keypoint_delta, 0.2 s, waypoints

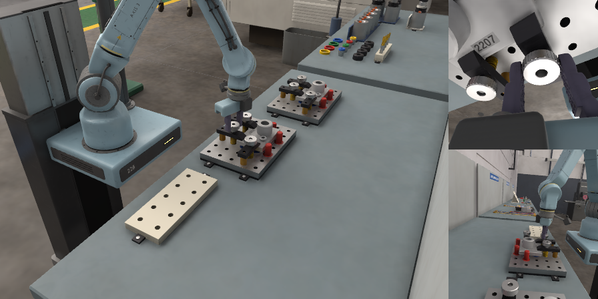R 44 574 1005, 0 100 0, -75 0 -66, 35. Base. Camera 667, 0 56 83, 100 0 0

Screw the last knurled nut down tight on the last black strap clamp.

R503502484480500460524500540 B500499500
